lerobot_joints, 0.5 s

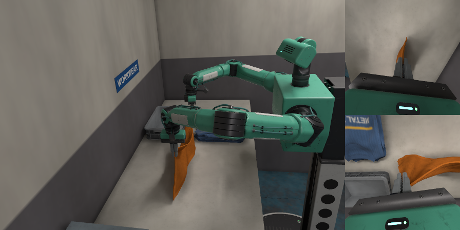R joints 97 46 -92 98 -85 92 -136, 608 -240 282, 1 0 -100, -16 99 0, 3. L joints 118 38 -123 94 111 -75 -42, 627 233 286, 1 0 -100, 100 1 1, 3. Torso joints 682. Base. Camera 350 1309 1016, 22 -88 -43, -98 -20 -9
{"right_j1.pos": 96.8, "right_j2.pos": 45.7, "right_j3.pos": -91.7, "right_j4.pos": 98.4, "right_j5.pos": -85.3, "right_j6.pos": 92.0, "right_j7.pos": -136.4, "right_grip.pos": 2, "left_j1.pos": 118.2, "left_j2.pos": 38.2, "left_j3.pos": -122.7, "left_j4.pos": 94.4, "left_j5.pos": 111.0, "left_j6.pos": -74.5, "left_j7.pos": -42.1, "left_grip.pos": 3, "t1.pos": 681.6, "forward.pos": 0.0, "left.pos": 0.0, "turn_left.pos": 0.0}

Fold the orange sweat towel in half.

{"right_j1.pos": 94.0, "right_j2.pos": 50.2, "right_j3.pos": -92.5, "right_j4.pos": 108.2, "right_j5.pos": -89.1, "right_j6.pos": 88.3, "right_j7.pos": -134.1, "right_grip.pos": 0, "left_j1.pos": 117.1, "left_j2.pos": 41.8, "left_j3.pos": -124.2, "left_j4.pos": 103.8, "left_j5.pos": 105.1, "left_j6.pos": -69.8, "left_j7.pos": -35.9, "left_grip.pos": 0, "t1.pos": 681.5, "forward.pos": 0.0, "left.pos": 0.1, "turn_left.pos": 0.0}
